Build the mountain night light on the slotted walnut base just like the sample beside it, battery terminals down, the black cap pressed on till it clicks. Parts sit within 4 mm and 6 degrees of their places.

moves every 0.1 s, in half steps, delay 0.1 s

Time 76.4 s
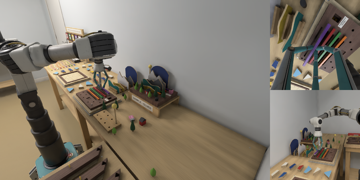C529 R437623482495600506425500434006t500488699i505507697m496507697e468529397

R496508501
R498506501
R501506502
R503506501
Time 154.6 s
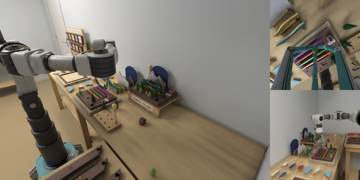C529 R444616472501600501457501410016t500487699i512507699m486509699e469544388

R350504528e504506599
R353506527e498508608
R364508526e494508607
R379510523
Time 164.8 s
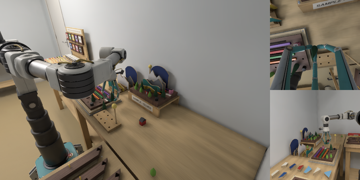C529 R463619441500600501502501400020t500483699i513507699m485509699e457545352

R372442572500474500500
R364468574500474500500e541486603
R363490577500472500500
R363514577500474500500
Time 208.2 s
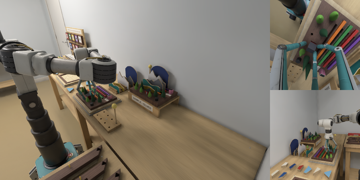C529 R422627459505600494576500565037t500458700i514508699m486508699e468554391

Rm499501500
Rt500501500
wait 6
R496476501
R499452503
R505418509e505460494
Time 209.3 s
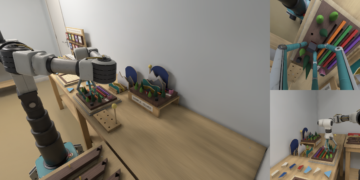C529 R422625459505600494576500565037t500460700i515509699m485509699e468553391

R517400522502500499500e504448499
R542404548
R568424577504500501500
R588452598506500500500
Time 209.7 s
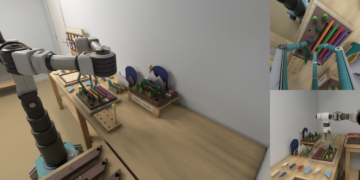C529 R426610464505600495576499565037t500460700i515509699m485509699e469546392

R599474609508500500500
R602492612508500498500
R602504612508500498500
R602524611508500498500e498506555
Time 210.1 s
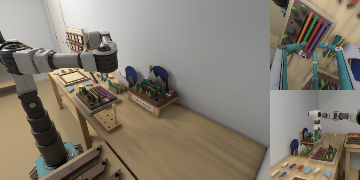C529 R443606482504600499576497565037t500460700i515509699m485509699e469544399

R598540605508498498500
R588556594508498498500
R573562580508498498500
R552562559
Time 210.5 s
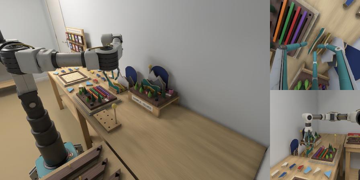C529 R459613500504600502575495565037t500460700i515509699m485509699e469546410

R533552538
R516534518
R504516507
hold
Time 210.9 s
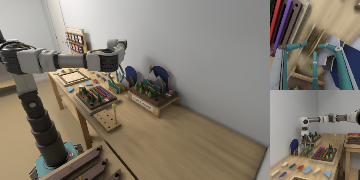C529 R466621507505600504575494566037t500460700i515509699m485509699e468550415

hold
hold
Rt500506501i506503500m494503500
hold
Rt500506500i505503500
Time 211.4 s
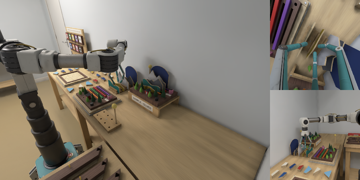C529 R466622507505600504575493566039t500463700i518510699m482510699e468550415

Rt500507500
Rt500507500
Rt500507500
Rt500507500
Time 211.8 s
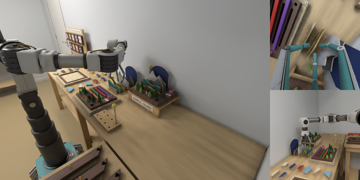C529 R466622507505600504575493566038t500472700i521512699m479512699e468550415

Rt500507499
Rt500507499
Rt500507499
hold
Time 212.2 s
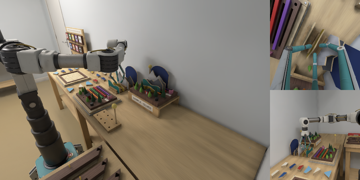C529 R466622507505600504575493566032t500481699i521512699m479512699e468550415

hold
hold
R496512501
R496528501
R496540501
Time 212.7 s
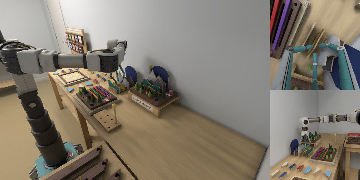C529 R466622507505600504575493566030t500485699i521512699m479512699e468550415

R498540501
R497526499502500499500
R497512499
hold
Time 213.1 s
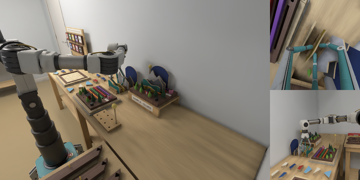C529 R466629507505600504575493566030t500485699i521512699m479512699e468554415

hold
hold
Rt500507499i494497500m505497500
hold
Rt500507499i494497500m505497500
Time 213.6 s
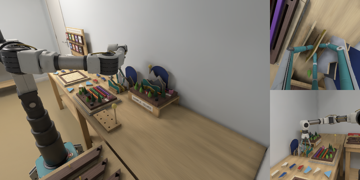C529 R466629507505600505575493566023t500489699i518511699m481510699e468554414

Rt500507499i496498500m504498500
Rt500507499i498498500
Rt500507499i497497500m505498500
Rt500508498i497495499m505496500
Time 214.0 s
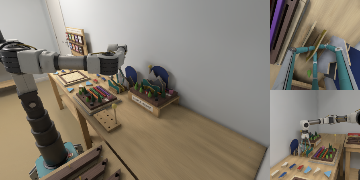C529 R466629507505600505575493566015t500494698i515510700m485510700e468554414

Rt500507498i495493499m505495500
Ri495492498m504494499
Ri494491497m504493498
Ri496490497m502492498
hold
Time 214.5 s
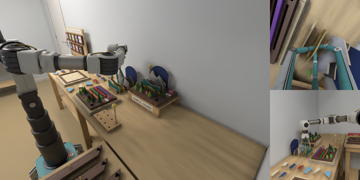C529 R466629507505600505575493566012t500494699i513509700m487509701e468554414

hold
R496476501
R496450499
R493414498
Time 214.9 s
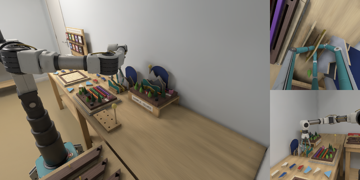C529 R466629507505600505575493566012t500493699i513507700m487507700e468554414

R486392490
R462388472498500501500
R436398449497500503500
R409428424
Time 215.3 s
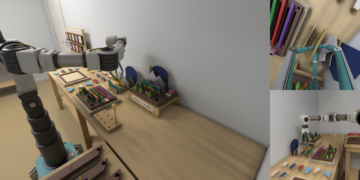C529 R464613505505600505575493566012t500493699i514507700m487507700e469547413

R392458408497500503500
R383484401495500504500
R381498401495500506500e502502439
R381514401494500506500e501508443
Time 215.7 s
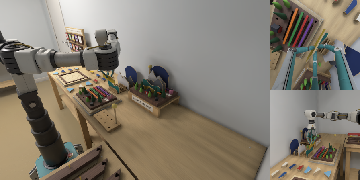C529 R448604491504600504575494566012t500493699i514507700m487507700e469544404

R384530404495502506500e498514453
R393544412495502506500e498524454
R408552426
R436554449497500503500
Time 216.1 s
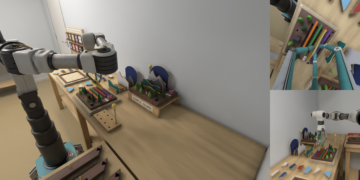C529 R429608474502600502576497565012t500493699i514507700m487507700e469545396

R459552469497500503500
R481536487
hold
hold
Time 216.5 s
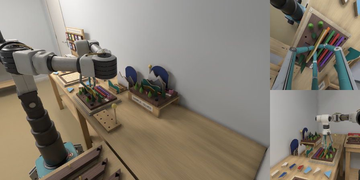C529 R420617467500600500576500565012t500493699i514507700m487507700e469550394

hold
hold
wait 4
R498498501503500501500
R502498499506502505500
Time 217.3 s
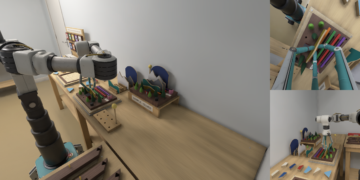C529 R420618467500600500576500565012t500493699i514507700m487507700e469550394

R504498499511504507500
R503496497511504509500
R501496497511502509500
R498502501
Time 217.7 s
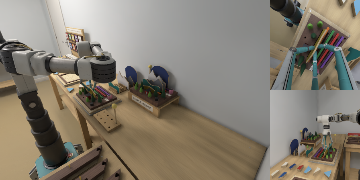C529 R421618467496600506577500564012t500493699i514507700m487507700e468551388

R496508501
R496510501
R496510501
R498508501
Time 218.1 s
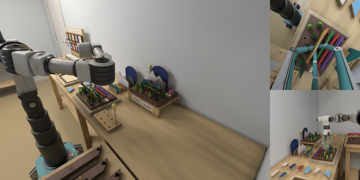C529 R421619467493599508577500564012t500493699i514507700m487507700e468552385

R498506501
R499504503
R498502501
R495500497
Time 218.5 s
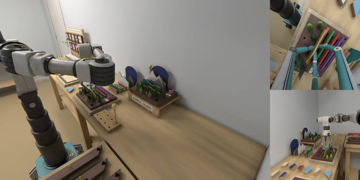C529 R421620468494599508577500564012t500493699i514507700m487507700e468553385

R494500495499500498500
R498502494497500497500
R499504498494500495500
R499506503492500494500
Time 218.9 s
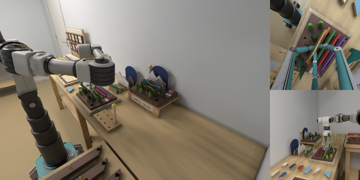C529 R421621467495600507577500564012t500493699i514507700m487507700e468553385

R495506506491500492500
R491508505493500490500
R491508505495500491500
R490508501500500492500
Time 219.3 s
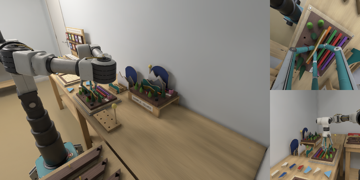C529 R421622467499600502577499564012t500493699i514507700m487507700e468553390

R494510500
R496510499
R496512499
hold
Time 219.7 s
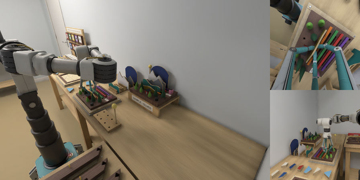C529 R420624467502600503577497564012t500493699i514507700m487507700e469554392

hold
Ri500502499m499501499
Rm498501499
Ri499502499
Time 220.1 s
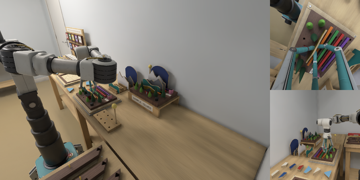C529 R420625467502600503577497564013t500494699i514509700m487509699e469554392

Rt500500499i501502499m496501499
Rt500495500i505503500m495501499
Rt500496499i506502499m494501499
Rt500496499i506502500m493503500
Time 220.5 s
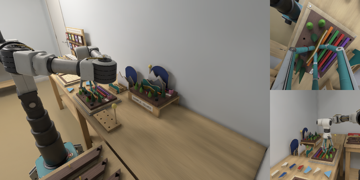C529 R420625467502600503577497564020t500492698i516512699m483511698e468554392

Rt500493501i504501501m497502501
Rt500493502i502500501m499500501
Ri500499501m501499501
Ri500498501m502498502
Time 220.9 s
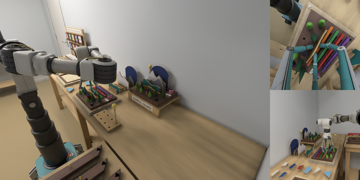C529 R420625467502600503577497564031t500485699i521513699m479513699e468554392

hold
Ri499498500m503498501
Ri499500499
Ri500501499m503499499
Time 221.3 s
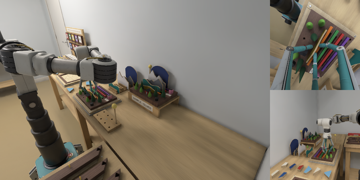C529 R420625467502600503577497564029t500484700i521512700m480512700e469554392

Rm501500498
Rm498502498
Rm496503499
R498494501m497502501
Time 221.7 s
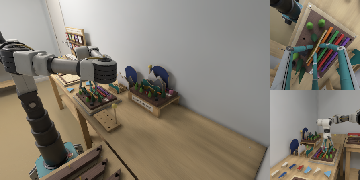C529 R420625467502600503577497564029t500484700i521512699m481512698e469554392

R499472503i500500501m499500501
R505448509
R520428531
R539424559e504460532
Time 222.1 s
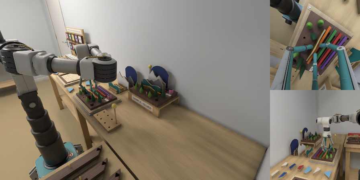C529 R421620468502600503577497564031t500484700i521513700m479513699e469553393

R564436589498498501500t500501500e505466549
R582454613e503474562
R591476624498498501500
R592492626498498501500
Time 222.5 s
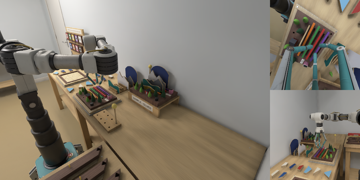C529 R432611483501600502576498564030t500485699i521513700m479513699e469547401

R588506619498498501500
R577514606
R556522579
R535526552
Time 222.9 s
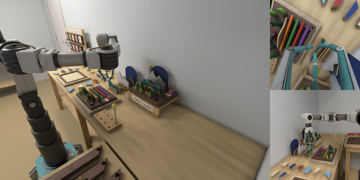C529 R447612503499600500576501565030t500485699i521513700m479513699e468547415

R516520524
hold
hold
R498498501500500500500
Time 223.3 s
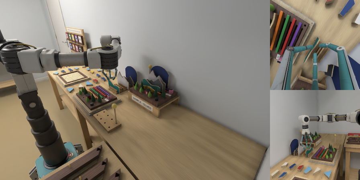C529 R450615507500600500576500565030t500485699i521513700m479513699e467548420

R498498501
hold
hold
R496502499
R496518499
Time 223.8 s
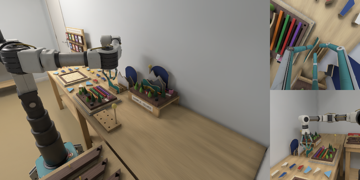C529 R450615507500600500576500565030t500485699i521513700m479513699e467548420

R498538501
R498550501
R498552501
R496534501
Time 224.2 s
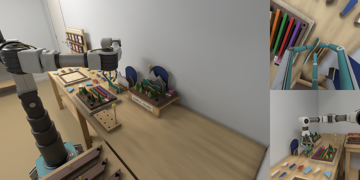C529 R450620507500600500576500565030t500485699i521513700m479513699e467551420

hold
R498502501
hold
hold
hold
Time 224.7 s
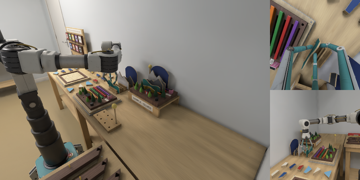C529 R450625507500600500576500565030t500485699i521513700m479513699e467553420

Rt500507500i494496500m505497501
Rt500508499
Rt500508498i494496499m505496500
Rt500509498m504497500
Rt500509497i497497499
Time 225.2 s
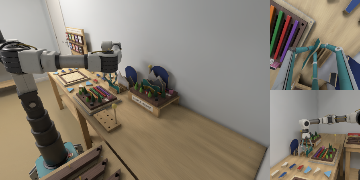C529 R451625507500600500576500565017t500492699i515509700m484510700e467553420

Rt500509497i495496499m504497499
Ri494494499m506494498
Ri494492499m507492497
Ri496491498m507491497
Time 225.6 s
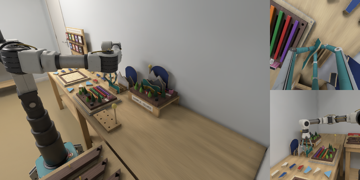C529 R450625507500600500576500565013t500495698i513510700m486510700e467553420

Ri496490497m506490497
hold
hold
R496476499
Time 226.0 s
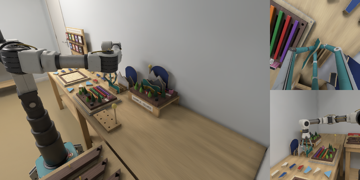C529 R451625507500600500576500565011t500493699i513507700m487508700e467553420

R493452498
R481424485
R461410470
R433414446
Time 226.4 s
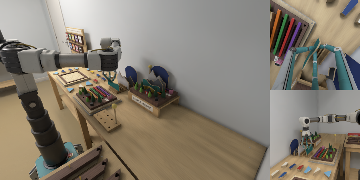C529 R449617506500600500576500565011t500493699i513507700m487507700e467550420

R410428426
R392456410e506480454
R386480404
R392500408
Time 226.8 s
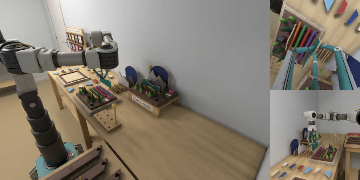C529 R435606494500600501576499565011t500493699i513507700m487507700e469545413

R403512419
R429526441
R453534464
R476528484
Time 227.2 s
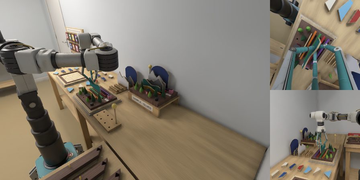C529 R420609481500600501576499565011t500493699i513507700m487507700e469546408

hold
R496504499
hold
hold
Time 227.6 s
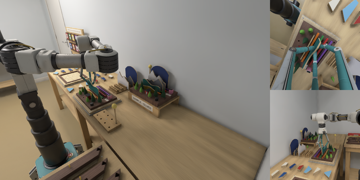C529 R418612479500600500576500565011t500493699i513507700m487507700e469548408

hold
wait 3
R499498503
R499498504503504501500
R501498504506504505500
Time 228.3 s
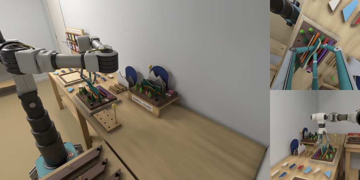C529 R419612480500600500576500565011t500493699i513507700m487507700e469548408

R502498499509504508500
R503502497508502506500
R501506496506500505500
R497510499
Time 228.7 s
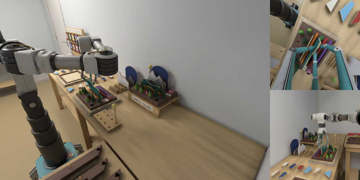C529 R419612480496600505577500564011t500493699i513507700m487507700e469549403

R496510501
R496510501
R496508501
R498506501
